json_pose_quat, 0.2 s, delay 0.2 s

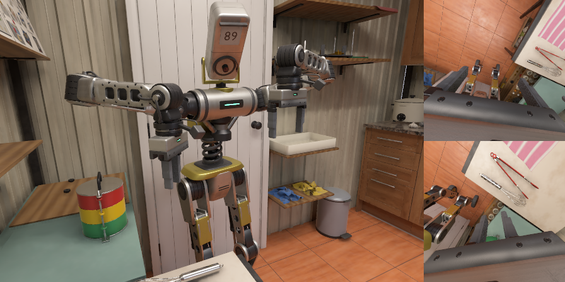R 331 -369 270, -1 1 -100, 60 -80 -1, 30. L 405 -31 363, 0 0 -100, 0 -100 0, 110. Base. Camera 847 -595 503, -81 54 -23, 56 83 -3
{"right": {"position": [0.331, -0.369, 0.270], "rotation": [0.003, -0.949, -0.316, 0.002], "gripper": 0.030}, "left": {"position": [0.405, -0.031, 0.363], "rotation": [0.000, -1.000, 0.000, 0.002], "gripper": 0.110}, "base": [0.000, 0.000, 0.000]}

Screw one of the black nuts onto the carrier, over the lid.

{"right": {"position": [0.329, -0.369, 0.270], "rotation": [0.002, -0.949, -0.315, 0.000]}, "left": {"position": [0.403, -0.031, 0.364], "rotation": [0.000, -1.000, 0.000, 0.000]}, "base": [-0.083, 0.000, 0.001]}
